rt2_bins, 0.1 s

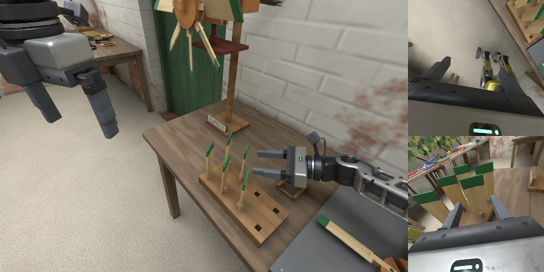R 521 -1 141, 5 96 -26, 100 -5 0, 64. L 277 293 377, 0 0 -100, 0 -100 0, 110. Base. Camera 120 28 540, 73 26 -63, 34 -94 0

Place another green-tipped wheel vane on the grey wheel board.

0 128 134 126 128 128 128 107 128 128 128 128 128 128 0 128 128 128
